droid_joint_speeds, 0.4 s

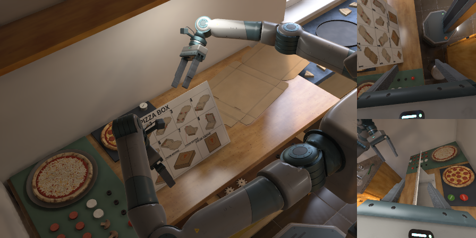R joints 91 -1 -89 37 -34 77 -43, 707 192 306, -31 78 -54, 87 0 -50, 78. L joints 70 87 -51 111 -70 101 -62, 429 499 290, 0 -26 -97, -100 0 0, 128. Torso joints 717. Base. Camera -257 834 1279, 59 -38 -71, -61 -79 -9

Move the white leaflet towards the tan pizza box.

[0.01, -0.04, -0.01, -0.09, -0.01, 0.06, -0.03, 0.41, 0.00, 0.00, 0.00, 0.00, 0.00, 0.00, 0.00, 0.00, 0.000, 0.000, 0.000, 0.000]
